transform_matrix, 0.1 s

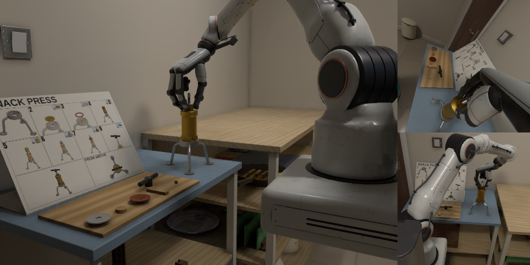R 597 -306 222, -2 0 -100, 56 83 -1, 23, tips 21 43 176, 34 86 178, 9 90 178, -14 57 93, -30 56 84. Base. Camera 14 710 324, 47 -87 -17, -88 -47 0
matrix: -0.828 0.561 -0.021 0.597 0.561 0.828 -0.001 -0.306 0.017 -0.012 -1.000 0.222; gripper: 0.023; thumb: 0.021 0.043 0.176; index: 0.034 0.086 0.178; middle: 0.009 0.090 0.178; ring: -0.014 0.057 0.093; little: -0.030 0.056 0.084
base: 0.000 0.000 0.000

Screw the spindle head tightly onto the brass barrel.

matrix: -0.543 0.840 -0.007 0.597 0.840 0.543 -0.006 -0.307 -0.001 -0.009 -1.000 0.224; gripper: 0.007; thumb: 0.022 0.053 0.173; index: 0.033 0.082 0.176; middle: 0.009 0.084 0.176; ring: -0.014 0.057 0.089; little: -0.029 0.056 0.080
